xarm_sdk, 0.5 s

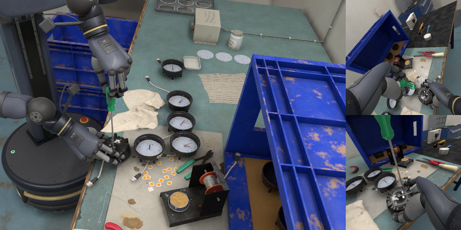R 586 -35 29, 9 70 -70, 99 -12 0, 81, tips 16 2 125, 24 98 126, 6 99 125, -9 40 62, -21 40 56. L 599 -38 249, 0 1 -100, -100 -9 0, 11, tips 16 -34 124, 23 -59 125, 6 -61 125, -10 -43 56, -22 -41 51. Camera 1139 -360 743, -52 53 -67, 65 75 9
right.set_servo_cartesian([586.0, -35.0, 29.5, 179.6, -45.3, 83.4])
right.set_gripper_position(721)
right.move_thumb(16.1, 1.6, 124.6)
right.move_index(23.5, 97.6, 125.8)
right.move_middle(6.2, 98.5, 124.8)
right.move_ring(-9.5, 40.4, 62.2)
right.move_little(-21.5, 40.2, 55.8)
left.set_servo_cartesian([598.5, -38.4, 249.2, -179.9, 0.3, -85.0])
left.set_gripper_position(100)
left.move_thumb(16.2, -33.5, 124.1)
left.move_index(23.1, -59.0, 125.1)
left.move_middle(5.8, -60.5, 124.6)
left.move_ring(-9.8, -42.8, 55.6)
left.move_little(-21.7, -41.4, 51.2)

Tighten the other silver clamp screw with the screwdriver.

right.set_servo_cartesian([586.6, -34.7, 28.6, 179.7, -45.2, 83.4])
right.set_gripper_position(590)
right.move_thumb(15.1, 10.8, 125.1)
right.move_index(23.5, 97.0, 126.0)
right.move_middle(6.0, 91.4, 125.0)
right.move_ring(-9.5, 40.4, 62.4)
right.move_little(-21.2, 40.2, 54.9)
left.set_servo_cartesian([599.5, -34.1, 246.0, -180.2, 0.3, -84.9])
left.set_gripper_position(0)
left.move_thumb(17.0, -60.6, 113.2)
left.move_index(21.1, -46.0, 120.0)
left.move_middle(5.8, -46.5, 117.6)
left.move_ring(-9.9, -42.1, 56.0)
left.move_little(-21.1, -40.6, 51.4)
